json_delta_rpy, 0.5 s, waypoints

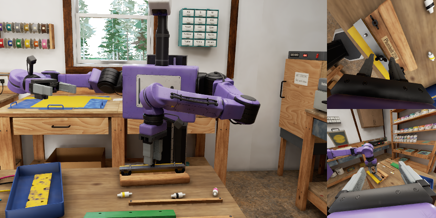R 482 -266 273, 32 95 -7, 95 -31 5, 94. L 480 50 57, 0 -1 -100, 92 -39 0, 43. Camera 1385 232 413, -97 -16 -20, -17 99 2

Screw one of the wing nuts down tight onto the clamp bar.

{"right": {"position": {"x": -0.1, "y": -0.1, "z": 0.1}}, "left": {"position": {"x": 0.2, "y": -0.2, "z": -0.2}, "rotation": {"roll": 0.5, "pitch": 0.0, "yaw": 78.6}}}
